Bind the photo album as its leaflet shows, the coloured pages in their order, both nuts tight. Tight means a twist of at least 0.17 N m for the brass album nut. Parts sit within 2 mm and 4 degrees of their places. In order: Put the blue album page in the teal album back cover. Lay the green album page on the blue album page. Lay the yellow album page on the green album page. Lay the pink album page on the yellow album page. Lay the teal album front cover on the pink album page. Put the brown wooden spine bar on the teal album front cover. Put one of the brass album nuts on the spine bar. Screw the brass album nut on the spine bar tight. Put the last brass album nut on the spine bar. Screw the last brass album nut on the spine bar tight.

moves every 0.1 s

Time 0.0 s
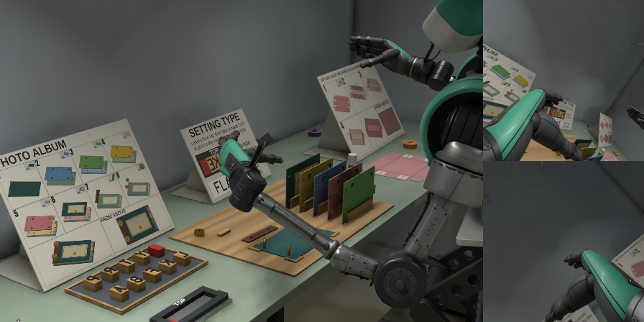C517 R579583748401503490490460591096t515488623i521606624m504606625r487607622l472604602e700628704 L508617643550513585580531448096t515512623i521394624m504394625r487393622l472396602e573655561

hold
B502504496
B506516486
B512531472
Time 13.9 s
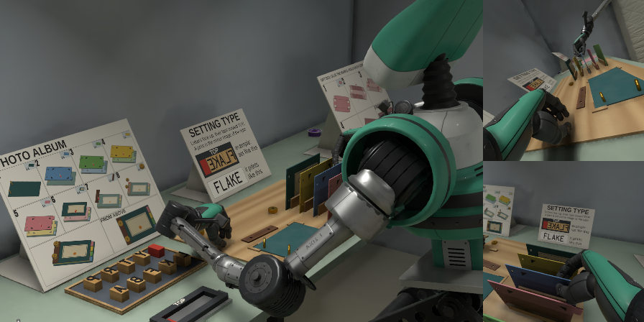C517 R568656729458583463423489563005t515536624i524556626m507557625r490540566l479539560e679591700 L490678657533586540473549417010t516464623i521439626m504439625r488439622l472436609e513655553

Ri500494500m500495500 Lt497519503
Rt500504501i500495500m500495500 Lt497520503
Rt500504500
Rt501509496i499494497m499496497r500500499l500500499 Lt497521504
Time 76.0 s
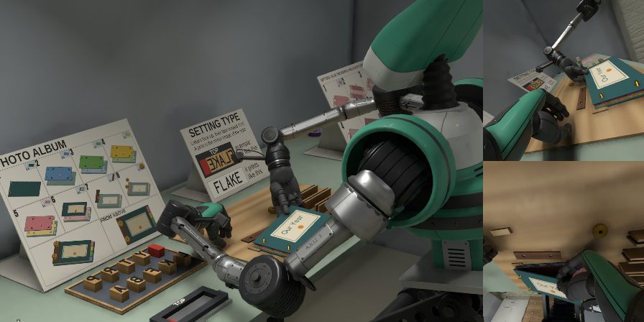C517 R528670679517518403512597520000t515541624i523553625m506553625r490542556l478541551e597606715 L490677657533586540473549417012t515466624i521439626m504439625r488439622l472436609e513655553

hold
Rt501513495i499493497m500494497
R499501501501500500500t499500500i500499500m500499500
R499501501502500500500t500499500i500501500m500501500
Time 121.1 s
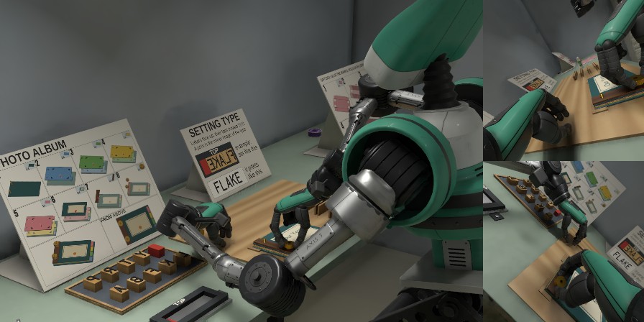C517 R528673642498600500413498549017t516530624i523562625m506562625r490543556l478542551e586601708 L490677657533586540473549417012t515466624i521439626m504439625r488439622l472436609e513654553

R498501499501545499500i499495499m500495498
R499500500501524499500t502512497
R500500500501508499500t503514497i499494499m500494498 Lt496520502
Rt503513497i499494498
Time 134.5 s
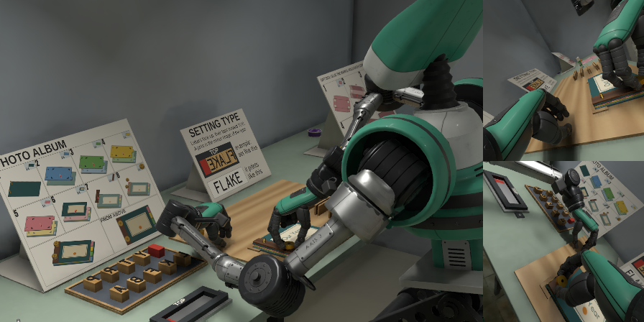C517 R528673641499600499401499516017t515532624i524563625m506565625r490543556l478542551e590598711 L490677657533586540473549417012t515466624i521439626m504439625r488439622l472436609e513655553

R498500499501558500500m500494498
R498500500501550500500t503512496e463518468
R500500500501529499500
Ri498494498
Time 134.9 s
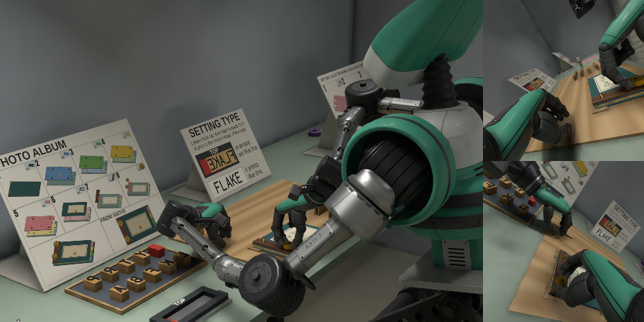C517 R527673641498600501431498573017t515532624i524563625m506564625r490543556l478542551e577605700 L490677657533586540473549417012t515466624i521439626m504439625r488439622l472436609e513654553

R500500500t503512496i498493498
Rt502513496i498492498m500493498
R499500500t502514496
Lt496519503
Rt501509498i499495499m500496499
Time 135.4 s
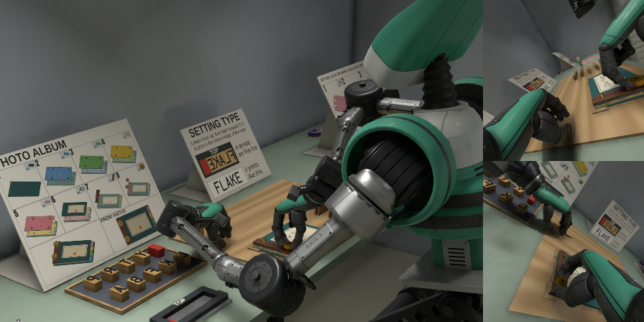C517 R527673641499600501432498573017t515532624i523563625m506564625r490543556l478542551e576605700 L490677657533586540473549417012t515466624i521439626m504439625r488439622l472436609e513654553

R499500500500498500500t500502500i500499500m500499500
R499500501500493500500t500499500i500501500m500501500 Lt496519502
R500500501500484500500t500499500i500502500m500502500
R500500501500472500500t500498499i500502499m500502499
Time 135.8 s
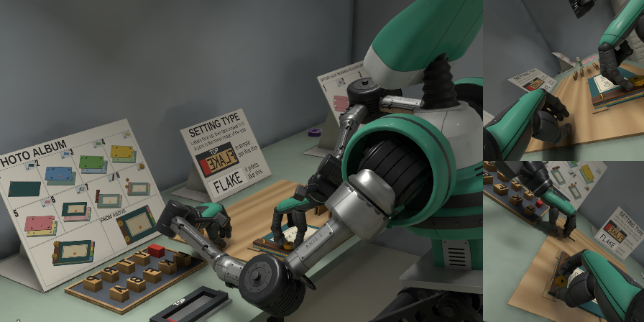C517 R528673641498600501421498562021t515530624i523566626m506566626r490543556l478542551e578604702 L490677657533586540473549417012t515466624i521439626m504439625r488439622l472436609e513654553

R500501501499456499500t500498500i500503500m500503500e533483527 Lt496520502
R500501502499444499500t500496500i500503500m500504500
R501500502499438500500t500497500m500502500e547478529
R501500502499442501500t500497500i500502500m500501500r500498504l500498504
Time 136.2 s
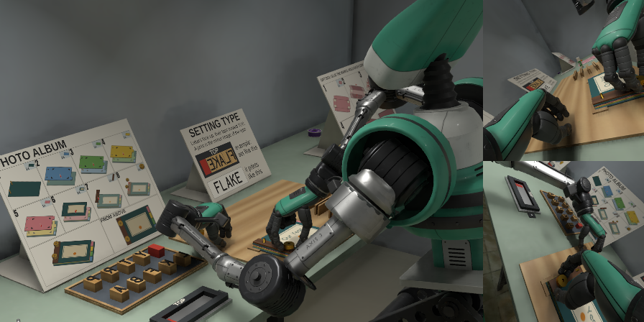C517 R528674641499600500401499489028t515526624i523569625m506570625r490543556l478542551e593597712 L490677657533586540473549417012t515466624i521439626m504439625r488439622l472436609e513654553

R499499502499453501500l500499503e522476508
R498499501499463500500t500498500r500498507l501498506
R499500500499467500500r500500504l501500503e496465490
R499500500499470500500r500500504l500500503
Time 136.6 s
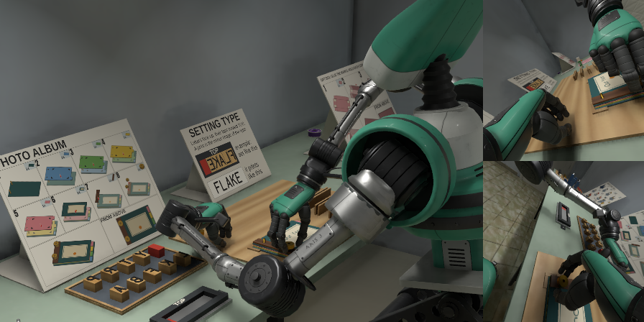C517 R529674641499600500420499440030t515524624i523570625m506570625r490541563l478540556e597586713 L490677657533586540473549417012t515466624i521439626m504439625r488439622l472436609e513655553

R497499503499474500500l500500502
R496499503499478500500r500500502e501512504
R498501502500478500500r500500502e508537515
R500502501500478500500l501500501e507547514
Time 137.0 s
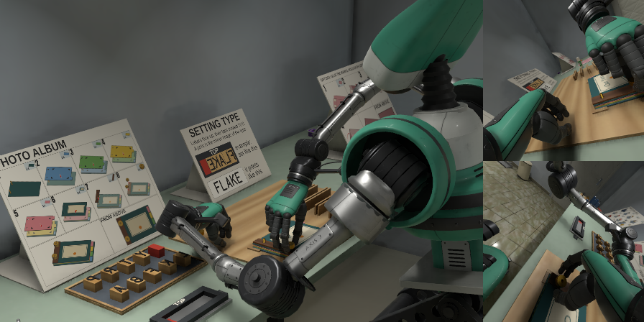C517 R528674642499600499443499418030t515524624i523570625m506570625r490541565l478540558e597587713 L490677657533586540473549417012t515466624i521439626m504439625r488439622l472436609e513655553

R499500501500477500500r500499501e505542509
R499502501500468500500
R498501501500457500500
R498501501500448500500e470525484
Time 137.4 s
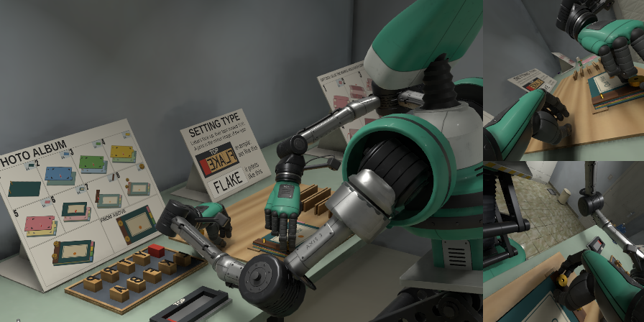C517 R528674642500600499489499401030t515524624i523570625m506570625r490540566l479540559e595603714 L490677657533586540473549417012t515467624i521439626m504439625r488439622l472436609e513654553

R497500500500443500500
R497500500500439500500e454509467 Lt497519502
R497501499500438499500
R498500499501438500500e456499458
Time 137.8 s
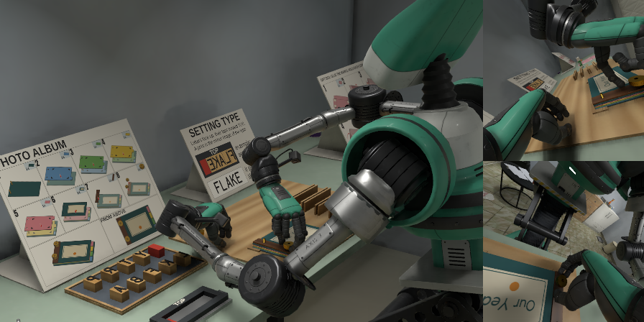C517 R527674642501600498567498425030t515524624i523570625m506570625r490540566l479540559e579608702 L490677657533586540473549417012t515466624i521439626m504439625r488439622l472436609e513654553

R498501499502438500500
R498500500502437501500e467492459
R498500499502437500500
R498499500502449500500
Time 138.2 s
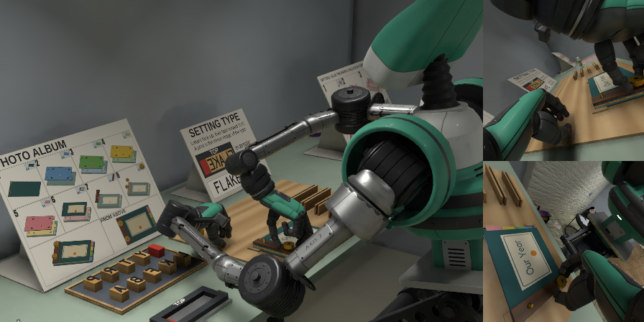C517 R527673642501600498600498492030t515524624i523570625m506570625r490540566l479540559e566607687 L490677657533586540473549417012t515466624i521439626m504439625r488439622l472436609e513655553

R498500500502472500500e491493485
hold
Lt497520503
R499501501501500500500
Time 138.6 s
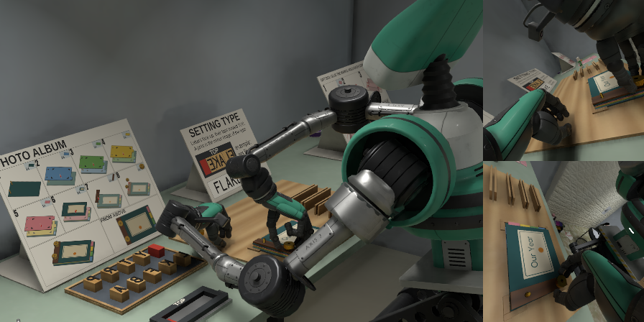C517 R527673642502600500599498517030t515524624i523570625m506570625r490540566l479540559e564605683 L490677657533586540473549417012t515466624i521439626m504439625r488439622l472436609e513655553

Rt500504500i500495500m500495500
R499501501500501500500
R499501501500504500500i500495500m500495500
R499500501500509500500t500503501i500496500m500496500
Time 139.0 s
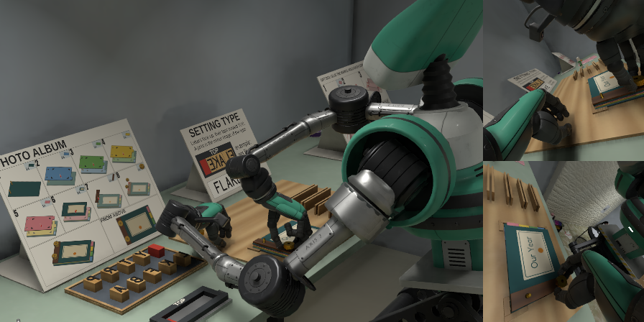C517 R527673642502600500599498513022t515528624i524565626m506565626r490540566l479540559e564605683 L490677657533586540473549417012t515466624i521439626m504439625r488439622l472436609e513655553

R499500501500521500500t500503501m500499500
R499501501500538500500t500503500i500499500m500500499e512505519
R499501502500551500500t500505498i500497499m500496498
R500501502500556500500t501510497i499494498m500492497r500500497l500500498e526504535
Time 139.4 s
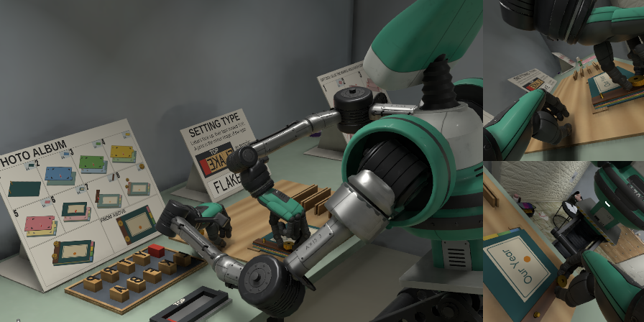C517 R527674642502600500591499459019t515531624i524563626m506565625r490540566l479540559e568607690 L490677657533586540473549417012t515466624i521439626m504439625r488439622l472436609e513655553

R500501502499557500500t501511497i499493498
R500500501499558500500t502512496i499493498m500492497r500500497l501500497e537500539
R500500501499558500500r500500497
R500500501500558501500l501501498e543493534
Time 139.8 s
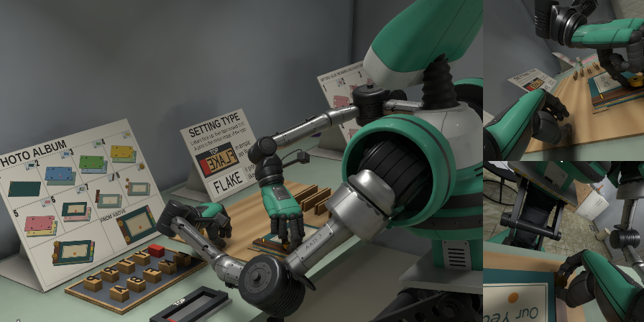C517 R527674642501600499534499406017t515531624i524562625m507564625r490540562l479540556e582608705 L490677657533586540473549417012t515466624i521439626m504439625r488439622l472436609e513655553

R500500501500557501500t502510497r500500497l500500498
R500500501499557501500e539480524
R500500500499552501500t502511497r500501497l500500498e529470516
R500499500499542501500e517465507 Lt497519503
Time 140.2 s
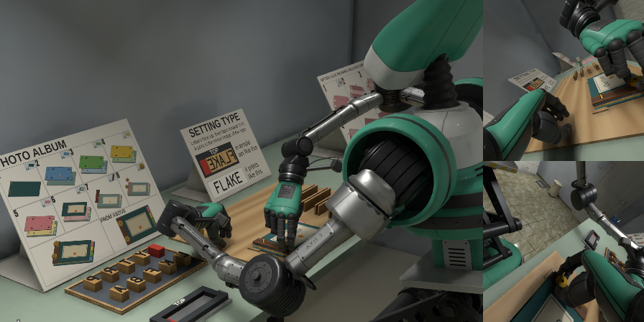C517 R528674642500600500467500405017t515531624i524562625m507564625r490540559l479540554e596600714 L490677657533586540473549417012t515466624i521439626m504439625r488439622l472436609e513654553

R500499500499532501500
R500500500499528500500r500501498l500501498 Lt497519502
R500500500500528500500e500478496
R500500499500528500500t501507498i499496499m499495499
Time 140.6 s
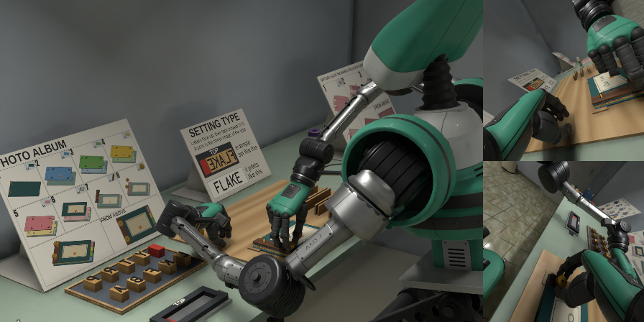C517 R528674642499600499427499431017t515531624i524562625m507564625r490542557l478541551e598589714 L490677657533586540473549417012t515466624i521439626m504439625r488439622l472436609e513655553

R500500499500529500500r500501499l500501499
R500499500500530499500t502509498m500494498
R500500500500535499500t502511497i499495498r499501499
R499500500500545500500
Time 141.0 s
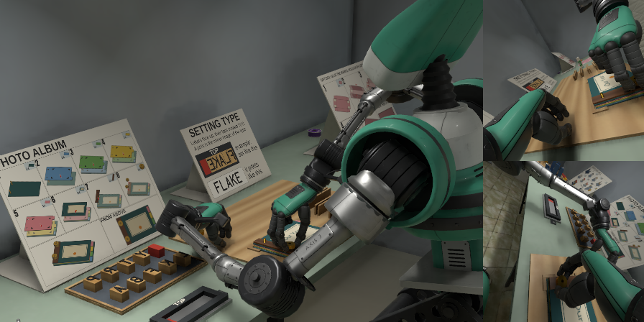C517 R528674642499600499405499470017t515531624i524562625m507564625r490543556l478542551e599594715 L490677657533586540473549417012t515466624i521439626m504439625r488439622l472436609e513655553

R498500499500554500500t502510497e474526489
R498500499501558500500
R498499499501558500500e455520471
R498500499501558500500t502511497m499493498
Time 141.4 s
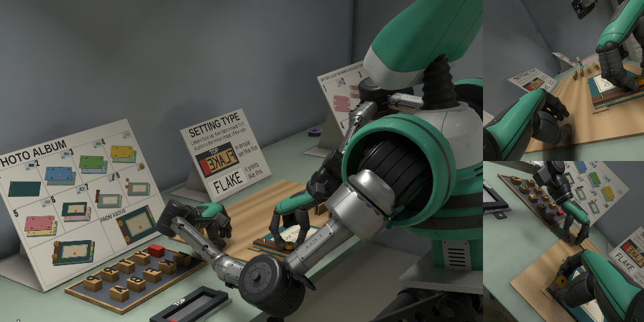C517 R528674641499600499407499538017t515530624i524562625m507564625r489543556l478542551e586604708 L490677657533586540473549417012t515466624i521439626m504439625r488439622l472436609e513655553

R499500500501548500500t502512497e464518469
R500500499501527499500 Lt496519503
Rm500493497
Rt501509498m500494498
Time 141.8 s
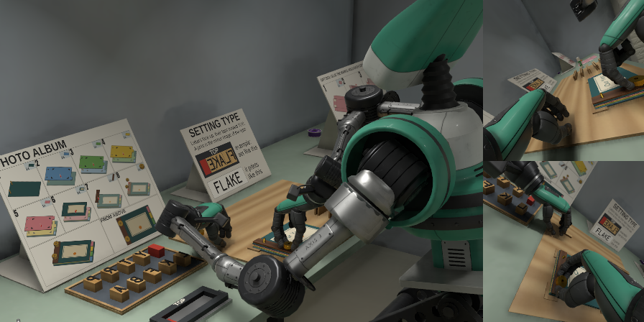C517 R527673641498600501432498573017t516531624i524562625m506563626r489543556l478542550e577608700 L490677657533586540473549417012t515466624i521439626m504439625r488439622l472436609e513655553

Rt501506498i499497499m500495498r500501500
R500500501501499499500t501504499i499498500m500498499
R499500501500497499500t500501500i500499500m500499500r500499500
R499500501500492500500t500499500i500501500m500501500r500499500
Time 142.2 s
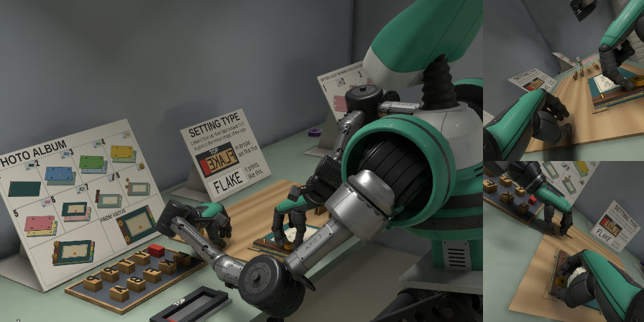C517 R527673641499600501430499571019t515529624i524563625m506564626r490542556l478542551e577608700 L490677657533586540473549417012t515466624i521439626m504439625r488439622l472436609e513655553

R500500501500483500500i500502500m500502500
R500500501500470500500t500499500i500503500m500503500
R500501501500454500500t500498500i500503500m500503500e535482528
R500501502499443500500t500495500i500504500m500505500r500499502l500499501 Lt496520502
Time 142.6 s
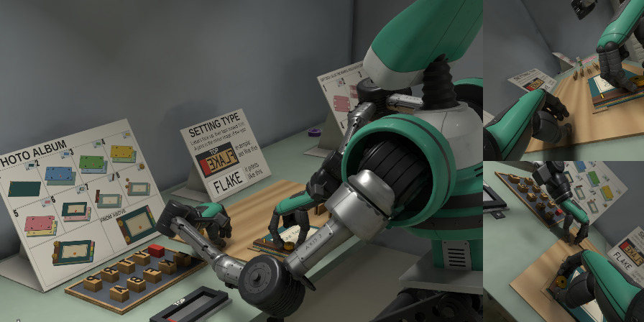C517 R527674641499600501405498530024t516527624i524566625m506567626r490542556l478542551e585604707 L490677657533586540473549417012t515466624i521439626m504439625r488439622l472436609e513655553

R501500502499439500500t499495500m500503500r500499506l501498505e546477527
R501500502499443500500i500503500r500499505l501498504
R499500501499453500500t500499500m500501500l501499506
R498500501499462500500r500500502e505470498
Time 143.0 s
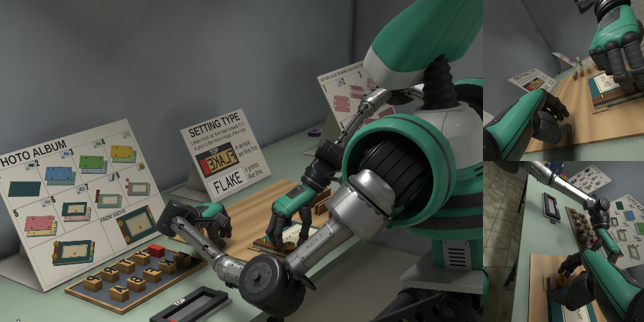C517 R528674642499600500409499458031t515523624i524570625m506569626r490541561l479540556e599595715 L490677657533586540473549417012t515466624i521439626m504439625r488439622l472436609e513655553

R499500501499466500500r500500502l500499504
R498499502499469500500r500500502l500500502
R497499502499473500500r500500502e497495497 Lt497520502
R497500502499475500500r500500502l501500501e502524506
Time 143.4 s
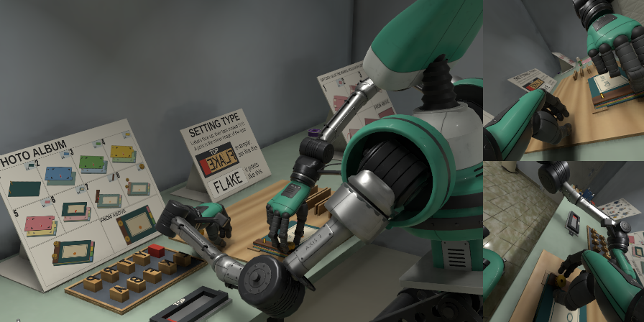C517 R528674642499600500434499425031t515523624i524570625m506570625r490541564l478539559e597585712 L490677657533586540473549417012t515466624i521439626m504439625r488439622l472436609e513655553

R499501501499475500500r500500502e505540510
R499502502500474500500
R498501501500466500500
R498501501500456500500
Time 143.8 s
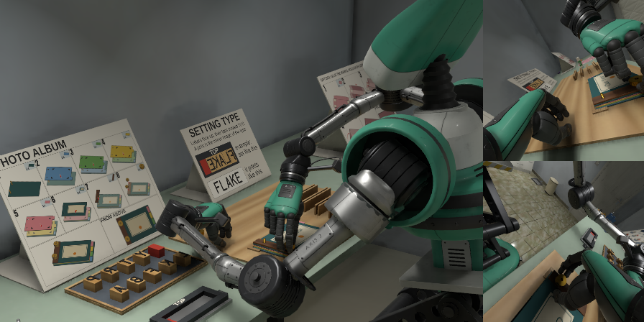C517 R528674642500600499464499407031t515523624i524570625m506570625r490541565l479539560e597600715 L490677658533586540473549417013t515467624i521439626m504439625r488439622l472436609e513655553

R499501500500448500500e471524484
R498500500500443500500
R497500499500439500500e455509467
R497501499500438499500
